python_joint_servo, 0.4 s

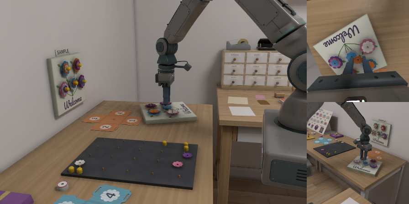R joints 15 37 -6 102 6 41 -33, 548 -178 871, 1 0 -100, -15 99 0, 26. Torso joints 500. Base. Camera 199 814 1175, 37 -89 -28, -93 -38 -2
arm.servo_j([0.270, 0.644, -0.107, 1.780, 0.101, 0.714, -0.578])
arm.gripper.move(0.026)
torso.move(0.500)
base.move(0.000, 0.000, 0.000)

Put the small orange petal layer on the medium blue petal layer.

arm.servo_j([0.310, 0.687, -0.105, 1.727, 0.101, 0.720, -0.613])
arm.gripper.move(0.025)
